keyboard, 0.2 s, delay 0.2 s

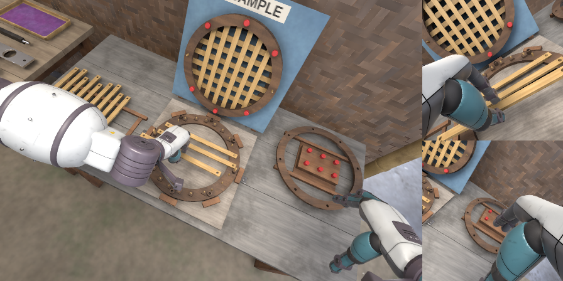R 343 453 42, 0 100 0, 37 0 93, 119, tips 21 -14 152, 30 130 154, 6 130 155. L -23 632 284, 5 100 8, -41 10 -91, 0, tips 29 -46 154, 32 -78 158, 7 -50 80. Base. Camera 729, 12 87 47, 99 -13 0

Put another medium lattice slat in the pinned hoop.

L> d2 f11 s1
